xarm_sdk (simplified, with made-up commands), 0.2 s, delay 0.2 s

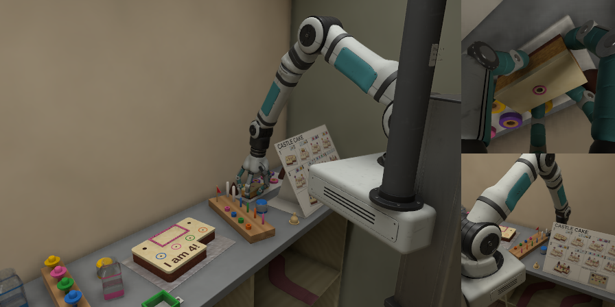R 638 117 894, 13 6 -99, 90 42 14, 56, tips 0 -29 147, 52 -17 146, 23 32 146, -23 31 146, -51 -17 146. Camera -439 674 1441, 87 -37 -31, -40 -92 -1
arm.set_servo_cartesian([638.0, 117.3, 894.0, 171.9, -0.1, 114.9])
arm.set_gripper_position(299)
arm.move_thumb(0.0, -29.2, 146.5)
arm.move_index(51.5, -16.8, 146.3)
arm.move_middle(23.1, 31.8, 146.4)
arm.move_ring(-22.9, 31.3, 146.3)
arm.move_little(-51.3, -16.8, 146.3)

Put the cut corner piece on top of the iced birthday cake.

arm.set_servo_cartesian([638.1, 117.3, 893.9, 171.9, -0.1, 114.9])
arm.set_gripper_position(190)
arm.move_thumb(0.0, -22.9, 145.0)
arm.move_index(44.1, -14.4, 146.0)
arm.move_middle(18.8, 25.2, 144.7)
arm.move_ring(-18.5, 24.5, 144.7)
arm.move_little(-43.9, -14.3, 146.0)
